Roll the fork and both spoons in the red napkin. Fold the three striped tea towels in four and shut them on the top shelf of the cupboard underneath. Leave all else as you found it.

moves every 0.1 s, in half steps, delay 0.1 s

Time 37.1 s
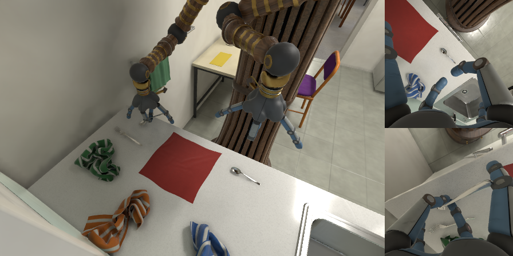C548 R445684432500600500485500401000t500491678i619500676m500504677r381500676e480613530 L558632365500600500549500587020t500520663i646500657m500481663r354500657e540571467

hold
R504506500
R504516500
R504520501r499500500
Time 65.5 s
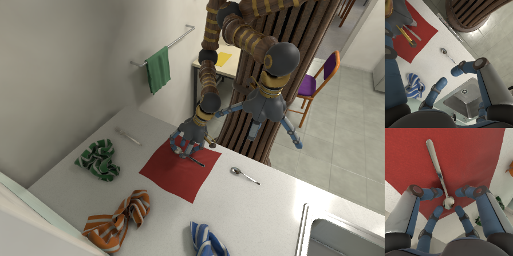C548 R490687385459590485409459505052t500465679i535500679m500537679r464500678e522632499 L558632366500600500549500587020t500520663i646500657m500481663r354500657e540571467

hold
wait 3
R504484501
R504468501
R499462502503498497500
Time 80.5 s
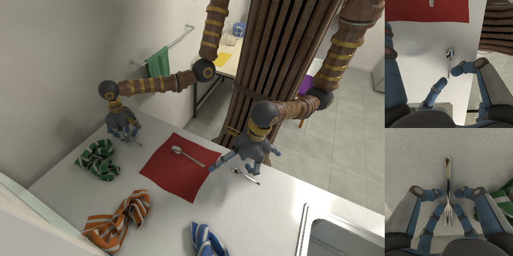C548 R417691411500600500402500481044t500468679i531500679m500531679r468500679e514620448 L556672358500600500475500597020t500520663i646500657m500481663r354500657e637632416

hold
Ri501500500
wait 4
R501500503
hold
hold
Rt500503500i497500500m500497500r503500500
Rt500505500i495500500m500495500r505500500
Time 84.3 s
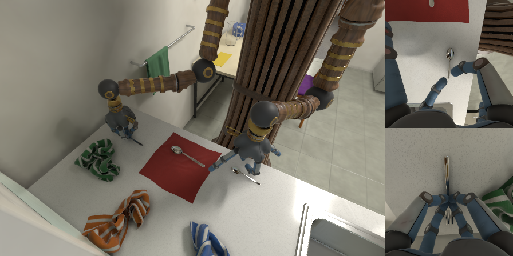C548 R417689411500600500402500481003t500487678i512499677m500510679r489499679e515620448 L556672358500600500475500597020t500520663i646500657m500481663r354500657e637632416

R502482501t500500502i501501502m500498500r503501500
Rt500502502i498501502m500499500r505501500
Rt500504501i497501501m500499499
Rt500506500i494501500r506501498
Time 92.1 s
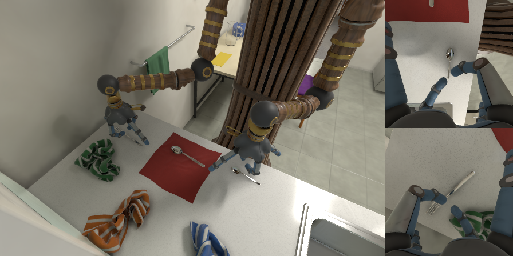C548 R419685410500600500443500418021t500479663i646500658m500519663r355500658e513622454 L556672358500600500475500597020t500520663i646500657m500481663r354500657e637632416

R501522503m500501501
R502524501
R502524501
R504524501
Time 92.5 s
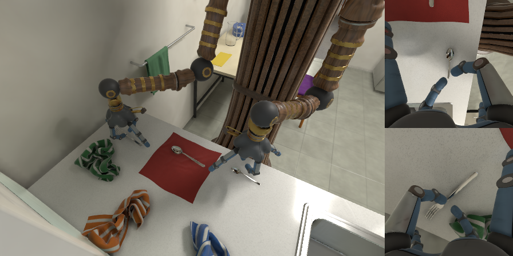C548 R418689410500600500443500418021t500480663i646500657m500520663r355500658e513623455 L556672358500600500475500597020t500520663i646500657m500481663r354500657e637632416

R504522501
R502518501
R502514501
R502510501
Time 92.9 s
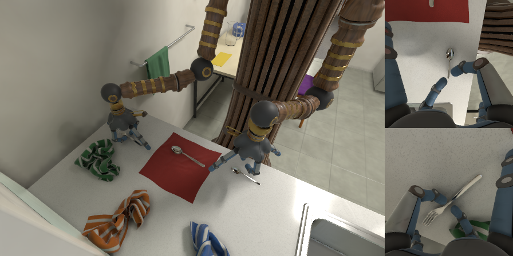C548 R419695410500600500443500418020t500480663i645500658m500520663r355500659e512623455 L556672358500600500475500597020t500520663i646500657m500481663r354500657e637632416

R501506503
R501502503
hold
hold
Rt500504500m500496500
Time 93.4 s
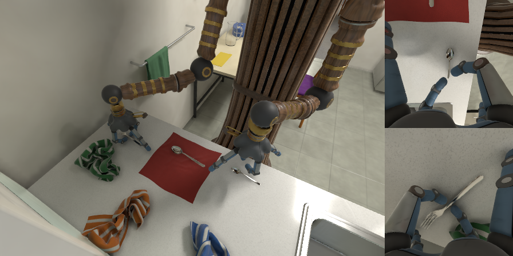C548 R419696410500600500443500418020t500480663i645500658m500520663r355500659e512623456 L556672358500600500475500597020t500520663i646500657m500481663r354500657e637632416

Rt500505500m500495500
hold
Rt500505500m500495500
Rt500504500m500495500
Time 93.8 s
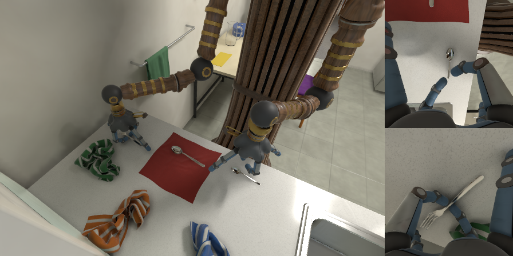C548 R419697410500600500443500418010t500485662i645500658m500515662r355500659e512623456 L556672358500600500475500597020t500520663i646500657m500481663r354500657e637632416

Rt500504500
Rm500499500
Rt500501499i499500500m500498498r500500499
Rt500502497i496500503m500495496r504500503
Ri492500507r508500507
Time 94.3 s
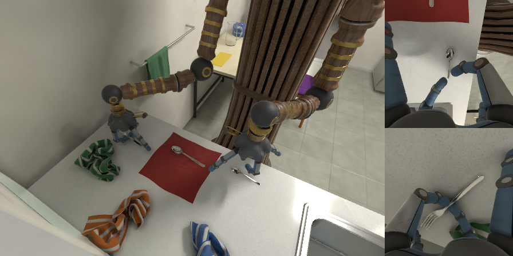C548 R419696410500600500443500418004t500488663i645500659m500512663r355500659e512623456 L556672358500600500475500597020t500520663i646500657m500481663r354500657e637632416

Rt500503498i492500506r508500506
Ri493500506r508500506
Ri492500506r508500506
Ri492500506r508500506
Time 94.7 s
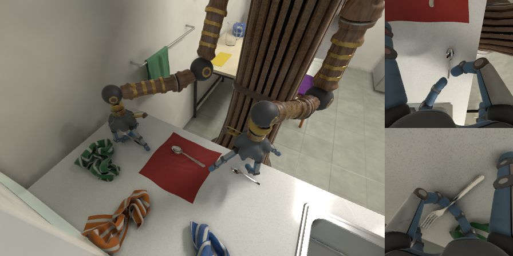C548 R418696410500600500443500418003t500488662i638500664m500511662r361500664e512623456 L556672358500600500475500597020t500520663i646500657m500481663r354500657e637632416

hold
R502500501
R502494501
R501488503
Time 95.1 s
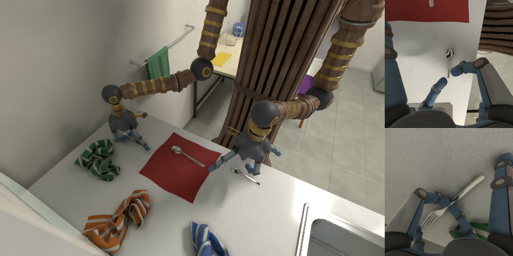C548 R419696410500600500443500418003t500489662i636500666m500511662r363500666e512623456 L556672358500600500475500597020t500520663i646500657m500481663r354500657e637632416

R501482503i495500503r506500504
R502480501
R502480501
R502478501i496500502r503500502
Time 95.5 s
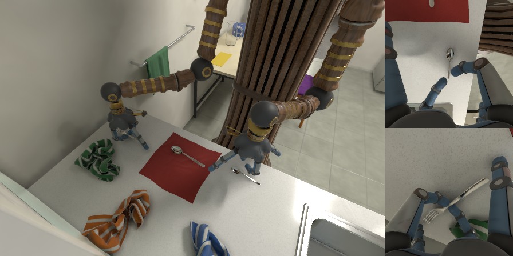C548 R418693410500600500443500418003t500489662i629500671m500511662r371500671e513623456 L556672358500600500475500597020t500520663i646500657m500481663r354500657e637632416

R502478501i494500503r504500502
R502482501
Ri494500503
R502496501i494500503r503500502
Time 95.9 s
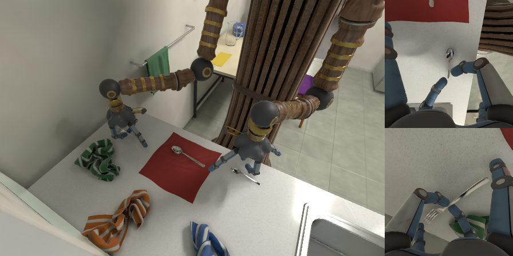C548 R419689410500600500443500418003t500489662i624500673m500511662r375500673e513623455 L556672358500600500475500597020t500520663i646500657m500481663r354500657e637632416

Rr504500502
hold
R506494500i497500501r502500501
R519484496r502500501
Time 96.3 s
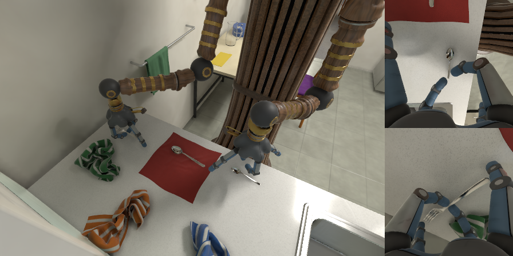C548 R419689410500600500443500418003t500489662i618500676m500511662r379500675e513623455 L556672358500600500475500597020t500520663i646500657m500481663r354500657e637632416

R533478491
R548478486500498500500e525508507
R558482483e530508511
R562486479
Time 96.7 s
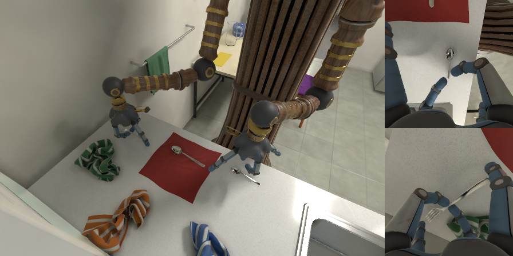C548 R425685408500600500444500417003t500489662i616500677m500511662r380500676e517624458 L556672358500600500475500597020t500520663i646500657m500481663r354500657e637632416

R566492478
R569498475501498498500
R569500475
R570498473
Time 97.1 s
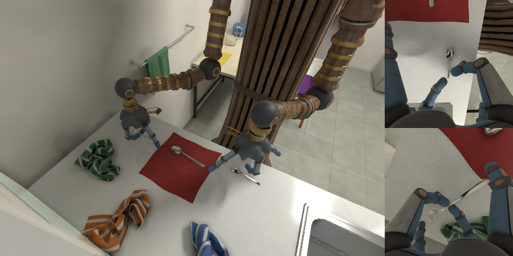C548 R437683404499600500444500417003t500489662i616500677m500511662r380500676e523627464 L556672358500600500475500597020t500520663i646500657m500481663r354500657e637632416

R569498475498498499500
R569500475
R569500475
R570498473501498498500
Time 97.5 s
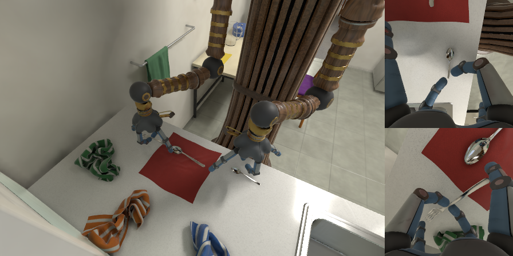C548 R454684397499600500445499416003t500489662i616500677m500511662r380500676e527629471 L556672358500600500475500597020t500520663i646500657m500481663r354500657e637632416

R569498475
R569498475
R569500475
R569498475498498499500
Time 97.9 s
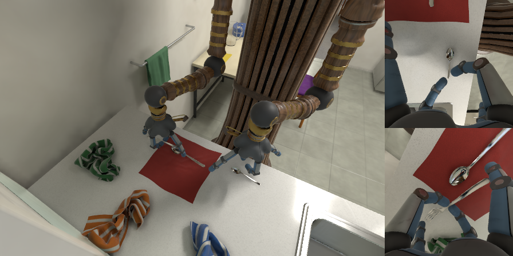C548 R467683392499600500446500416003t500489662i616500677m500511662r380500676e530630475 L556672358500600500475500597020t500520663i646500657m500481663r354500657e637632416

R569498475
R566500478501498498500
R560504478
R550508481
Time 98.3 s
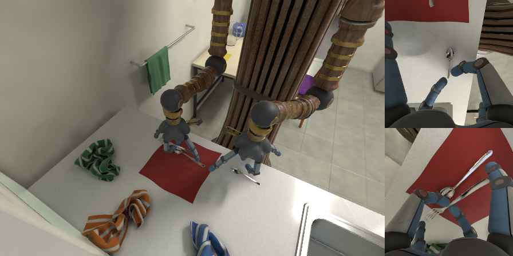C548 R484684386499600500447500415003t500489662i616500677m500511662r380500676e531631477 L556672358500600500475500597020t500520663i646500657m500481663r354500657e637632416

R539512487
R529514492
R519514494
hold
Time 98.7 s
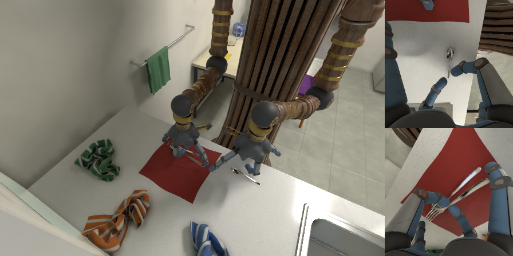C548 R492686383500600501447500415003t500489662i616500677m500511662r380500676e532631477 L556672357500600500475500597020t500520663i646500657m500481663r354500657e637632416

hold
hold
hold
hold
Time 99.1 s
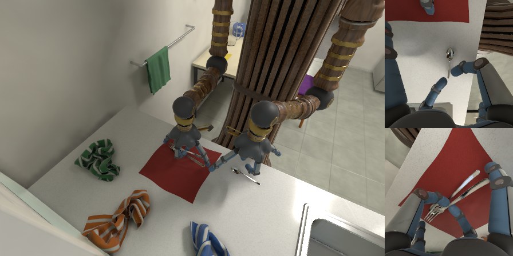C548 R494687382500600500447500415003t500489662i616500677m500511662r380500676e532631478 L556672358500600500475500597020t500520663i646500657m500481663r354500657e637632416

hold
R499500504
hold
R499498502
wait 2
R501506503500498500500
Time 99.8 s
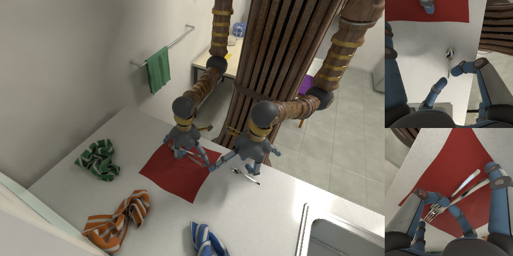C548 R494688382500600500447500415003t500489662i616500677m500511662r380500676e532631477 L556672358500600500475500597020t500520663i646500657m500481663r354500657e637632416

R502514501t500504497i499500500m499496498r501500500
R502516501499498502500
R502514501
R501508503500498500500t500503498r502500501
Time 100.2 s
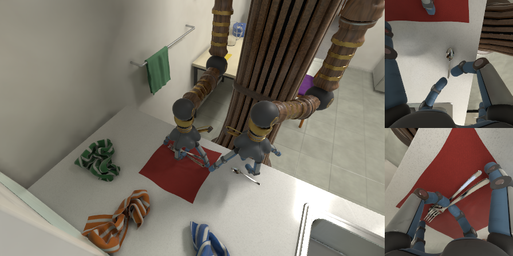C548 R494690382500600500448500415003t500489662i615500677m500512662r382500676e532631478 L556672358500600500475500597020t500520663i646500657m500481663r354500657e637632416

hold
hold
hold
Rt500502499m500497499
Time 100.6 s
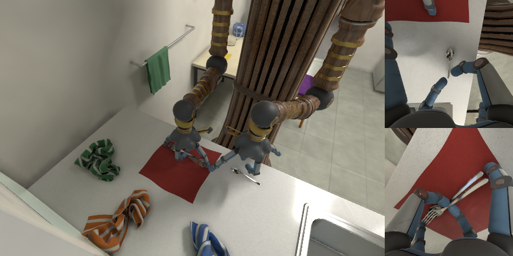C548 R494691382500600500449500414003t500489662i615500677m500512662r383500677e532631478 L556672358500600500475500597020t500520663i646500657m500481663r354500657e637632416

Rt500500499m500499500r499500500
Rt500499500m500501500
Rt500498499m500502499
Rt500498500m500503499
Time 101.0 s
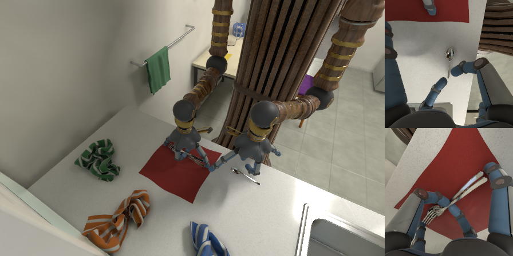C548 R494691382500600500449500414005t500488662i615500677m500512663r382500677e532631478 L556672358500600500475500597020t500520663i646500657m500481663r354500657e637632416

Rt500497500i502500499m500503500r499500499
Rt500491501i513500493m500508500r488500493
Rt500490501i517500491m500510501r481500488
Ri522500487r480500487
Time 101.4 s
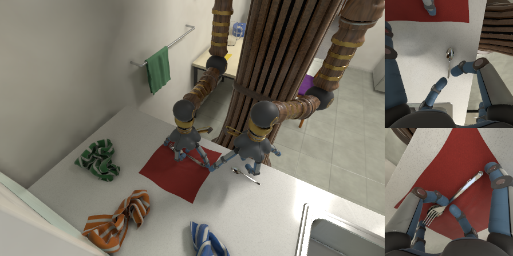C548 R494691382500600500449500414010t500485662i616500676m500515663r382500677e532631478 L556672358500600500475500597020t500520663i646500657m500481663r354500657e637632416

Rt500496500i517500489r484500489
Rt500498500i514500490m500502500r489500491
Rr493500494
Ri505500496
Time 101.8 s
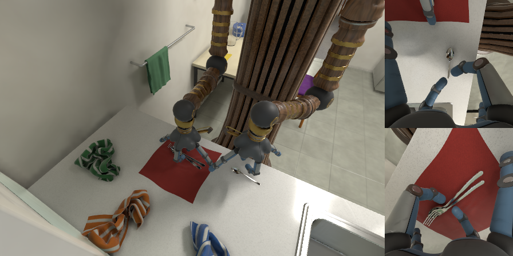C548 R494691382500600500449500414029t500476663i639500663m500524663r359500662e532631478 L556672358500600500475500597020t500520663i646500657m500481663r354500657e637632416

Rr495500496
hold
hold
R501484503 L501502503500506500500
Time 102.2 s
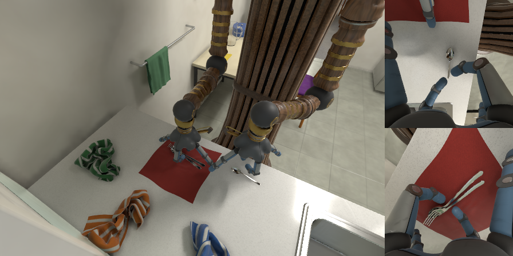C548 R494691382500600500449500414030t500475663i646500658m500524663r355500659e532631478 L556672358500600500475500597020t500520663i646500657m500481663r354500657e637632416

R499470504 L502506501500514500500
R495464507 L504508501500522500500
R489462511 L504510501500526500500
R481464521 L504512501500528500500
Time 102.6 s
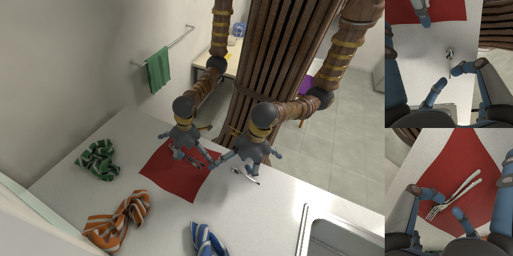C548 R493686382500600500449500414030t500475663i646500658m500524663r354500657e532631478 L556673357500600500484500599020t500520663i646500657m500481663r354500657e637632416

R472470528 L504512501500530500500
R466476532 L504512500500530500500
R463478535 L504512500500530500500
R462478537 L506512502500528500500
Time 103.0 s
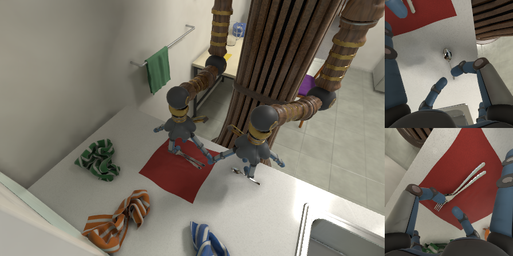C548 R488680387500600500449500414030t500475663i646500658m500525663r354500657e531631479 L557676357500600501507499600020t500520663i646500657m500481663r354500657e639632415

R462480537500500500500 L506512502497528501500
R462480537 L504512500499530502500
R465478536 L504512501500530500500
R465478536 L504512501500528500500
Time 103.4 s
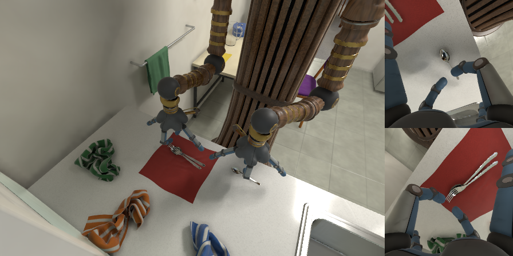C548 R479675395500600500449500414030t500475663i646500658m500525663r354500657e530632482 L558679357500600500529500596020t500520663i646500657m500481663r354500657e641632415

R466480534 L504512501500528500500
R469484531 L504510500500526500500e508500490
R475486527 L502508501500522500500
R480488520 L502506501500516500500
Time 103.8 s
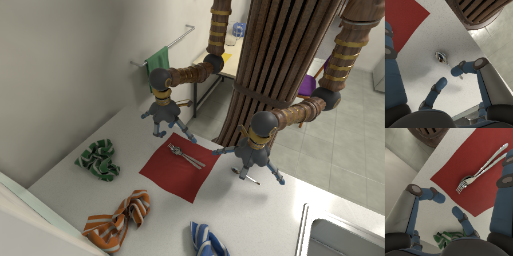C548 R472671402500600500449500414030t500475663i646500658m500525663r354500657e528632483 L558682357500600500549500587020t500520663i646500657m500481663r354500657e643631414

R484490515 L502504501500510500500
R492494510 L504502501
hold
hold
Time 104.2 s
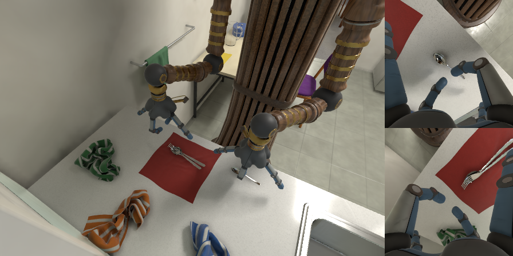C548 R468669405500600500449500414030t500475663i646500658m500525663r354500657e528632483 L559683357501600500556499583020t500520663i646500657m500481663r354500657e644631413

hold
hold
L499506502
L499514502
L499522502
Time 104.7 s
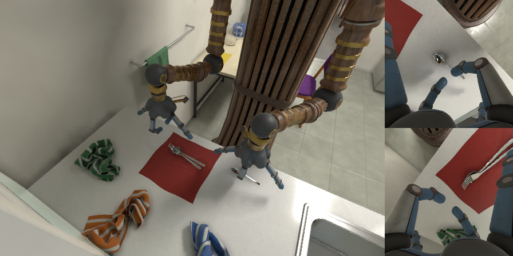C548 R468669405500600500449500414030t500475663i646500658m500525663r354500657e528632483 L559683357501600500556499583020t500520663i646500657m500481663r354500657e644631413

L500526504
L500530504
L499530502
L501526503
